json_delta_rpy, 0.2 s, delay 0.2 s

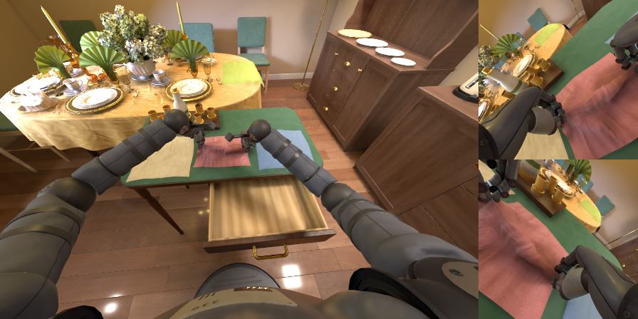R 633 -92 814, 1 0 -100, 99 13 1, 0, tips 15 38 122, 21 51 125, 5 53 125, -13 49 122, -27 51 110. L 642 107 859, 0 1 -100, -99 16 0, 0, tips 19 -44 123, 22 -57 124, 6 -45 125, -10 -43 56, -22 -42 51. Base. Head -6 50. Camera 126 -8 1349, 64 -7 -76, -11 -99 0

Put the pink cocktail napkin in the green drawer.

{"right": {"position": {"x": -0.1, "y": -0.7, "z": 3.2}, "index": {"index_x": 0.2, "index_y": -1.7, "index_z": -0.6}}}
